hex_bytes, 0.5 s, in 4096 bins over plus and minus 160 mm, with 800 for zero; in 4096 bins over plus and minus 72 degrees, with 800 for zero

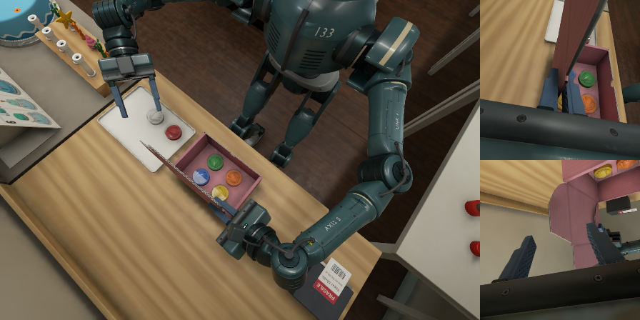R -229 482 286, 22 52 -82, 94 12 33, 70. L -37 518 57, -66 50 56, 65 1 76, 7. Base. Camera 698, 3 95 31, 100 -3 0

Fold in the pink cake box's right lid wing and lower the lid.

81574876B8687B48FF5C1800800800800800800F54800800800
